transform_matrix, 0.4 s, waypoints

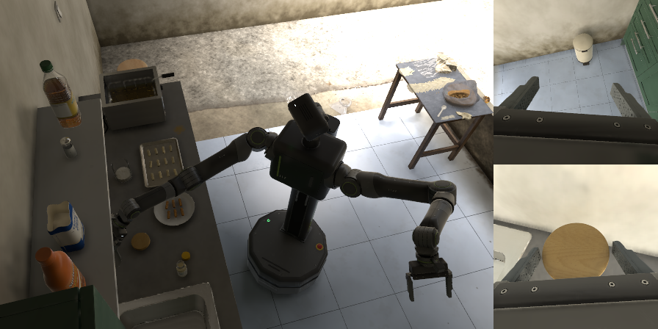R 811 -576 180, 71 -33 -63, -42 -91 0, 110. L 457 624 434, 48 48 -73, 53 -82 -20, 110. Camera 1189 291 1779, -53 -28 -80, -50 87 3
right matrix: 0.566 -0.422 0.708 0.811 -0.265 -0.907 -0.328 -0.576 0.780 -0.002 -0.625 0.180; gripper: 0.110
left matrix: 0.701 0.529 0.479 0.457 0.292 -0.825 0.484 0.624 0.651 -0.199 -0.732 0.434; gripper: 0.110

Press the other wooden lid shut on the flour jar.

right matrix: 0.565 -0.423 0.708 0.805 -0.266 -0.906 -0.329 -0.573 0.781 -0.003 -0.625 0.187
left matrix: 0.700 0.529 0.480 0.457 0.292 -0.825 0.484 0.624 0.652 -0.199 -0.732 0.434
